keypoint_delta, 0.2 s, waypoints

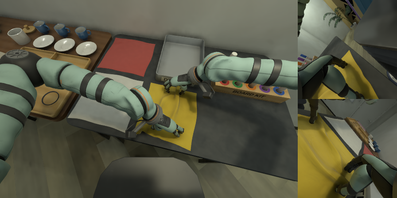R 112 456 285, -1 100 3, -97 -2 26, 43, tips 12 9 104, 17 63 105, 3 67 105. L 62 457 111, 3 100 3, -97 2 26, 81, tips 13 7 103, 18 -88 105, 3 -90 105. Base. Head 0 49. Camera 468, 0 88 48, 100 0 0

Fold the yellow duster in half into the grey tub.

R500502500482501505513501496t501513499i500497500m500496500 L499501500502500500502499501t501499500i501499500m500499500 B500500500 E500500
